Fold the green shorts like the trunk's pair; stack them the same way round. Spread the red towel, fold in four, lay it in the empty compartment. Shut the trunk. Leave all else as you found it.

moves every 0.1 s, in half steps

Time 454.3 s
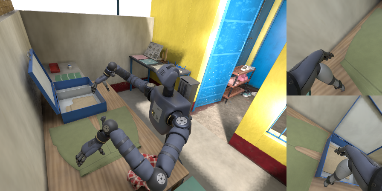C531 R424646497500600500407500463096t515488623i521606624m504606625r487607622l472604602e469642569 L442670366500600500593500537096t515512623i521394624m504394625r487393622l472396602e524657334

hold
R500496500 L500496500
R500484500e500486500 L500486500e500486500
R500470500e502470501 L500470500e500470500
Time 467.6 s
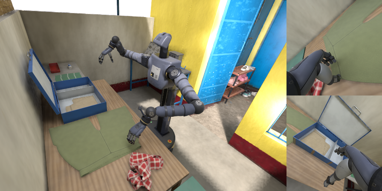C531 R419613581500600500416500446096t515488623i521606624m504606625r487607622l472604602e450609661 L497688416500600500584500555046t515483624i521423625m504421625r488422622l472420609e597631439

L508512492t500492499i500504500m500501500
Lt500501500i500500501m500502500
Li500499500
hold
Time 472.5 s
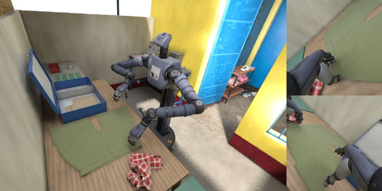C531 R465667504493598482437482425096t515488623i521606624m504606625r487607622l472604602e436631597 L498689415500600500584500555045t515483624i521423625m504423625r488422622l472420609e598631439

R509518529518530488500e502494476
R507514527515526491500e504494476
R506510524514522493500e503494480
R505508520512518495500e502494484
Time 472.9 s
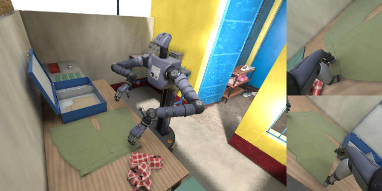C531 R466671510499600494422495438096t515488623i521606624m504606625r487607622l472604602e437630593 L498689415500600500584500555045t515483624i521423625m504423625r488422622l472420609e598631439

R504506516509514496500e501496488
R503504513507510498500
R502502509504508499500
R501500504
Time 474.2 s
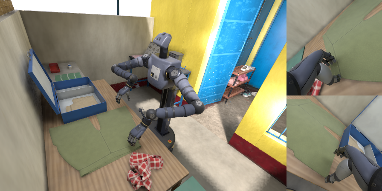C531 R467679514500600500416500445085t515497625i521596626m504599625r488597622l472600605e438634592 L498691415500600500584500555045t515483624i521423625m504423625r488422622l472420609e598632439

R500530500t500503500i500496500m500495500r500495500l500494503e504510501 L500508500
R500530500t500503500i500496500m500495500r500495500l500494503e502506501 L500508500
R500532500t500503500i500496500m500495500r500495500l501492503e504512501 L499510502
R499530502t500503500i500496500m500495500r500495500l501496501 L499510502
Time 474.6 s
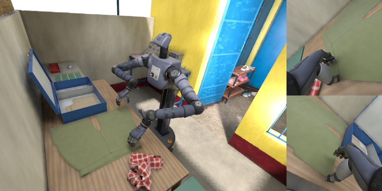C531 R467685514500600500416500445075t515501625i521591626m504592625r488591622l472592608e439636592 L498693415500600500584500555045t515483624i521423625m504423625r488422622l472420609e597633439

R499530502t500507500i500496500m500495500r500495500l500496501 L500508500
R500528500t500508500i500496500m500495500r500495500l500496500 L500506500
R502528501502500501500i500496500m500495500r500495500l500493501 L500506500
R502524501t500502500i500496500m500495500r500495500l500495500 L500506500
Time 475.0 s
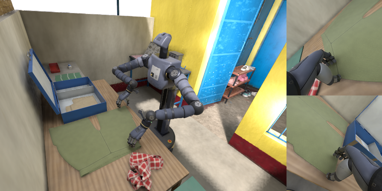C531 R467692514500600500416500445062t515509625i521586626m504586625r488585622l473586609e440640593 L498695416500600500584500555045t515483624i521423625m504423625r488422622l472420609e597634439

R500520500t500506500i500496500m500495500r500495500l500495500 L500506500
R500516500t500503500i500496500m500495500r500495500l500496500 L500504500
R499512502t500503500i500495500m500495500r500496500 L500504500
R500506500t500503500i500495500m500496500
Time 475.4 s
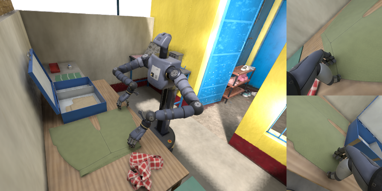C531 R467696514500600501416500445053t515513625i521580626m504580625r488579622l473580609e440642593 L497696415500600500584500555045t515483624i521423625m504423625r488422622l472420609e597634439

R500502500m500497500
Rt500505500i500497500
Rt500512498i500494499m500496499
Rt500502500i500498500m500499500
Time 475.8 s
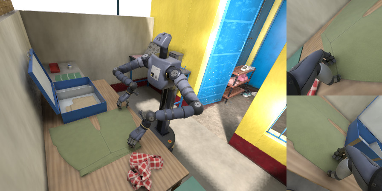C531 R467696514500600501416500445042t515519625i521575625m504576625r488578622l473580609e441642593 L497696415500600500584500555045t515483624i521423625m504423625r488422622l472420609e597634439

R498502499t500498500i500502500m500501500 L500502500
R496506499 L500506500
R496510499 L500508500
R497510497 L500510500
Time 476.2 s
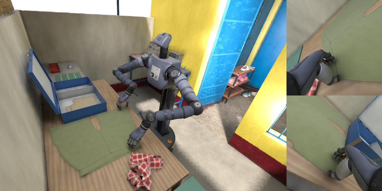C531 R467697514500600501416500445045t515517624i521577625m504577625r488578622l473580609e441642593 L498697415500600500584500555045t515483624i521423625m504423625r488422622l472420609e597635439

R497508497 L500510500
R498506499
R498504499 L500504500
hold
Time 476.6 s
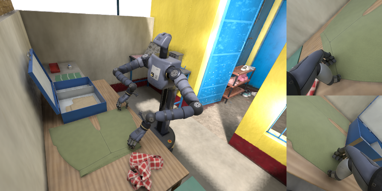C531 R466698513500600500416500445044t515517624i521576625m504577625r488578622l473580609e441643593 L497698415500600500584500555045t515483624i521423625m504423625r488422622l472420609e597635439

R500504500
hold
Rt500501500r500497500l500497500 Lt500498500i500502500m500502500r500503500l500502500
R498504499t500507499i500497500m500499500r500494500l500494500 L498504499t500493499i500503500m500501500r500506500l500506500
R496504499t501514498i500493499m500497500 L496504499t501485497i500507499m500504499
R495504497t502523495i500488498m500494499r500496500 L496504499t502475494i500513498m500507499r500504500l500504500
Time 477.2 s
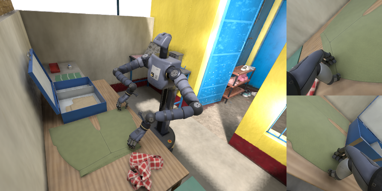C531 R466698513500600500416500445036t515523624i521574625m504575625r488573622l472575609e441643593 L497698415500600500584500555036t515477623i521426625m504425625r488427622l472425609e596635439

Rt502528491i500484496m500492498r500497500l500497500 L497504497t502473492i500516497m500509499r500503500l500503500
R496502499i500486497m500492499r500496500l500495500 L497502497t502479493i500514497m500509499r500504500l500504500
R496500499t501510497m500493500r500494500l500494500 L497502497t501490497m500508499r500506500l500506500
R497500497t500501501i500495500r500494500l500494500 L497502497t499499501i500504500r500507500l500507500
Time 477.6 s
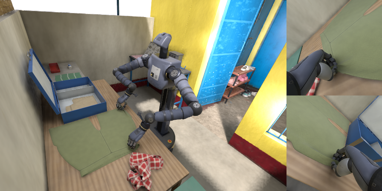C531 R465698512500600501416500445004t517545618i521562623m504566624r488568622l472569609e441643593 L496698415500600500584500555002t518454618i521439623m504435623r488432622l472430609e595636439

R497502497t500500501r500495500l500495500e499494498 L497500497t499502502i500503500m500503500r500506500l500506500
R495502497t499500501m500497500r500496500l500496500e498494499 L497500497t499503502m500502501r500505500l501505500
R495502497m500497500r500496500l500497500e498496501 L495502497m500502501r500504500
R495502497l500497500 L495502497t499502501i500502500l500503500
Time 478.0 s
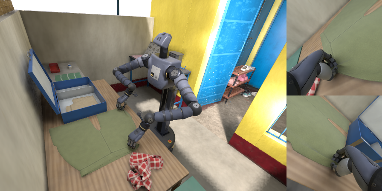C531 R464698512500600500416500445004t517542620i521560623m504563624r488562622l472564609e441642593 L495698414500600500584500555002t517456620i521441623m504438624r488439622l473437609e594636439

R494502498t500506498i500495499m500497499r500498500 L497502497t499499500i500503500m500502500r500502500
R494502498t501511496i499492498m500496499 L497502497t500493498i499506499m500503499r500502500
R495502497t501515494i499490497m500495499r500499500l500499500 L495502497t500489496i499508498m500504499l500501500
R495502497t502518492i499488496m500494498r500498500l500498500 L495502497t501485493i499510496m500505498r500502500l500502500
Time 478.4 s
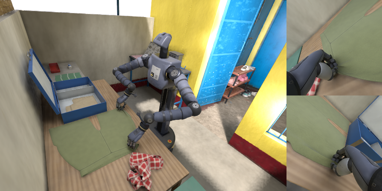C531 R463698511500600500416500445003t517543621i520559624m504562624r488560622l472562609e441641593 L495698414500600500584500555000t517456620i521442624m504441623r488441622l472439609e594637439

R495502497t502519491i500487496m500493498 L495502497t501483492i500512495m500505498r500502500
R494502498t502520491r500498500l500498500 L495502497t502481491i500513495m500505499r500502500l500502500
R494502498i500486495m500493498r500498500 L495502497
R494504498500500500500t502521490i499486494m500492497r500497500l500498500 L495502495t502481491i499514495m500505499r500502500l500502500
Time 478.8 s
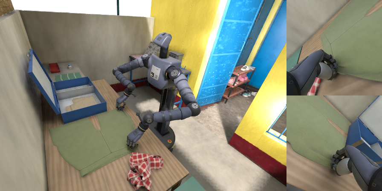C531 R463698511500600500416500445001t517544621i521559625m504561624r488558622l472559609e440641593 L494698413500600500584500555000t517455620i521442624m504443623r488443622l472441609e593637439

R494504498i499485494l500498500 Li499515494m500505498
R494504498m501492497 Lt502480490i499516494m500506498r500502500l500502500
hold
Rt502521489m501492497r500499500
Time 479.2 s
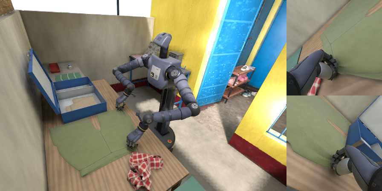C531 R462698510500600500416500445001t517544621i522559625m504560624r488556622l472557609e440641593 L493698413500600500584500555000t517455621i522442625m504444624r488446622l472444609e592637439

Li498517494r500501500l501501500
Lt502479490m501506498
Lr500502500l500501500
Lt502478489i498517493m500507497l500502500
Ri498484494 Lm500507497r500502500
R498502499l501499500 L499504498i497518493
R498494499t502522489i499484494 L499500498
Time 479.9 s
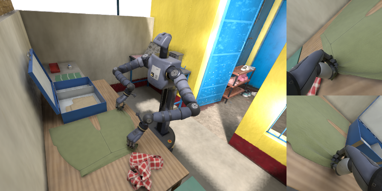C531 R462698510500600500416500445001t517544621i520559625m504560624r488556622l472557609e440641593 L493698413500600500584500555000t517454621i522442626m504445624r488448622l473446609e592637439

R496486499m500491497r500499499 L499494498t502477488
R495476497 L497488497i499519492
R493468494i499483494r500498500l500499500 L497484497r500501500l500501500
R491464494t502523489 L497482497t503477488
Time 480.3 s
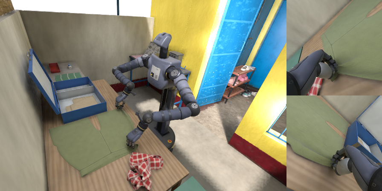C531 R461693510500600500416500445001t517543621i521558625m504559625r488554621l473556609e440639592 L493696412500600500584500555000t516455621i519442626m504446624r488448622l473446609e592637439

R489462493i499483493m501491496e493476494 L495480497
R489460493t502524488i500483493r500499500l500499500e491470496 L495482497
R490460491i500482493m501490496e493474496 L495482497
R486458490 L495482497
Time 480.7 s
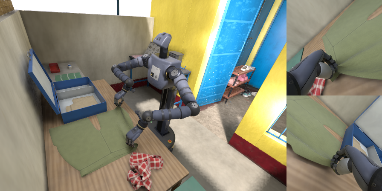C531 R459685508500600500416500445000t517543622i520558625m504559625r488553622l473555609e438634592 L492692411500600500584500555000t515454621i519442626m504445624r488449622l472447609e591636439

R481454487t502524488 L493482496
R474450483r500499500l500499500 L491482494
R469448477t503525488 L491480494
R465446474 L489478493
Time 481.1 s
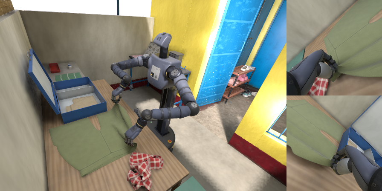C531 R454676505500600500416500445000t516543622i520558626m505559625r488553622l473554609e437628590 L490689410500600500584500555000t515454621i519442626m504445624r488449622l472447609e590635438

R462442471m500490496 L489480493
R458442470t503525487i500481492r500499500e497464487 L490480491
R456444470e497460489 L488480491
R458444470m500489495l500499500 L487482493
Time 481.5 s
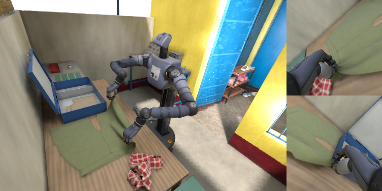C531 R444662498500600501416500445000t516543622i519558626m504559626r488552622l473554609e437621587 L487684408500600500584500555000t515454621i519442626m504445624r488449622l472447609e587635438

R460446471 L489482493m501507497
R462452473 L492484492
R467458477t503526487 L491486494
R470464480 L493488496
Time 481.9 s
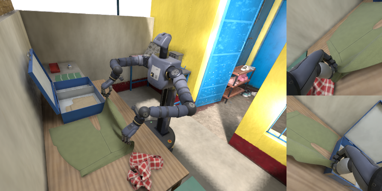C531 R436651492500600501416500445000t516543622i519558626m503558626r488552622l473553609e437615583 L485680407500600500584500555000t515455621i519442626m505446624r488449622l472447609e584635437

R477472486 L495492497
R487486493i500480492 L497496497
R497494497r500499500
Ri501480492
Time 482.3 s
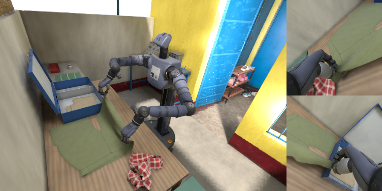C531 R433648489500600501416500445000t515544623i517559626m503559626r488552622l473553609e438613581 L484679406500600500584500555000t515455621i519442626m505446624r488449622l472447609e583635437

hold
R499500502
hold
R499500502
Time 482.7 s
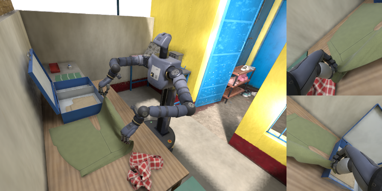C531 R433648489500600500416500445000t516544623i520559626m503559626r488551622l473553609e438613582 L484679406500600500584500555000t515455621i519442626m505446624r488449622l472447609e583635437

R499500502
hold
hold
R499498502
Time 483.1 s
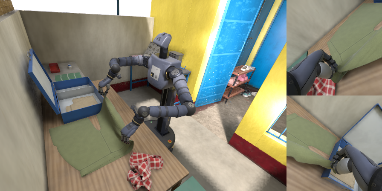C531 R433648489500600500416500445000t516544623i520559626m503559626r488551622l473553609e438613582 L484679406500600500584500555000t515455621i519442626m505446624r488449622l472447609e583635437

B503500500
B514500500
B528500500
B542500500
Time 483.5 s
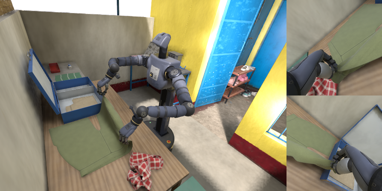C531 R429647487499600500416499445000t516544623i520559626m503558626r488551622l473553609e433613579 L480678404499600500584501555000t515455621i519442626m505446624r488449622l472447609e578635434

B551500500
B557500499
B559500499
B557500500
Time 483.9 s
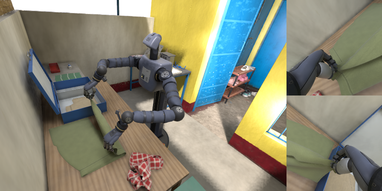C531 R408648474500600501416500445000t516544623i520559626m503558626r488551622l473553609e413613566 L459679390500600500584500555000t515455621i519442626m505446624r488449622l472447609e558635421

B549500500
B539500500
B526500500
B512500500
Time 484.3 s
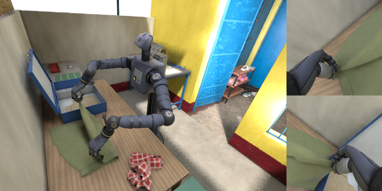C531 R392648464500600501416501445000t516544623i520559626m503558626r488551622l473553609e398613556 L443680380500600500584499555000t515455621i519442626m505446624r488449622l472447609e543635411

hold
hold
hold
hold
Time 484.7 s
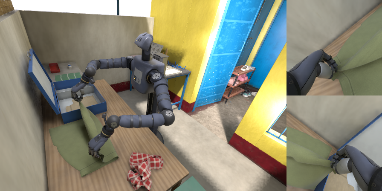C531 R393647464500600500416500445000t516544623i520559626m503558626r488551622l473553609e397613556 L444679381500600500584500555000t515455621i519442626m505446624r488449622l472447609e543635411

hold
hold
R501498502
hold
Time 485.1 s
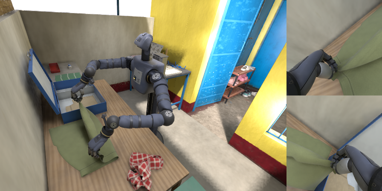C531 R392648464500600500416500445000t516544623i520559626m503558626r488551622l473553609e397613556 L444679381500600500584500555000t515455621i519442626m505446624r488449622l472447609e543635411

hold
hold
R499500502 L499500502
R500498506 L497498505 B501500502
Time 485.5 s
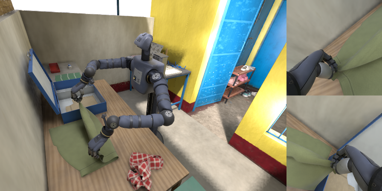C531 R392648464500600501416500445000t516544623i520559626m503558626r488551622l473553609e397613556 L444679381500600500584500555000t515455621i519442626m505446624r488449622l472447609e543635411

R500498508500502500500 L496498507500502500500 B502500504
R499500510 L497500505 B502500507
R499500512500502500500 L494500507500502500500 B503500509
R500498515500502500500 L493500511500502500500 B504500512
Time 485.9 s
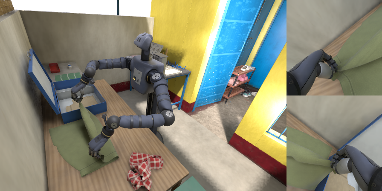C531 R393648464500600500417500445000t516544623i520559626m503558626r488551622l473553609e396613555 L445679380500600500584500555000t515455621i519442626m505446624r488449622l472447609e544635411

R499498520500504500500 L490500514500504500500 B505500514
R497500526500504500500 L487500517500504500500 B506500515
R496500530500504500500 L482498520500504500500 B506500516
R493500533500506500500 L477498523500506500500 B507500518
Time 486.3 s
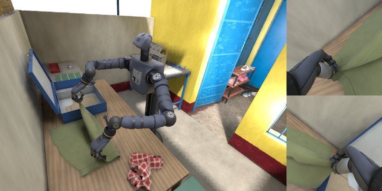C531 R394648462500600500417500443000t516544623i520559626m503558626r488551622l473553609e392614553 L447679379500600500583500556000t515455621i519442626m505446624r488449622l472447609e546636411

R495500536500506500500 L474500526500506500500 B507500520
R494500540502508501500 L473500526500506500500 B508500521
R493500544502508499500 L470500529500508500500 B508500522
R490498545501508498500 L469500531500508500500 B509500523
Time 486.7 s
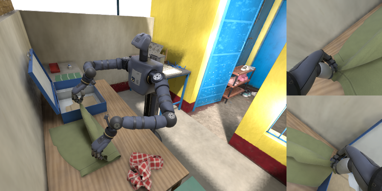C531 R395648461500600501418500443000t516544623i520559626m503558626r488551622l473553609e387615549 L449679379500600500582500557000t515455621i519442626m505446624r488449622l472447609e547638411

R490500547500508500500 L467500533500508500500 B509500524
R489500549500508500500e490498539 L463498532500510500500 B509500524
R487498550500510500500e487494542 L460498533500510500500 B508500524
R486498552500510500500e489496543 L460500533500508500500e471508499 B508500524
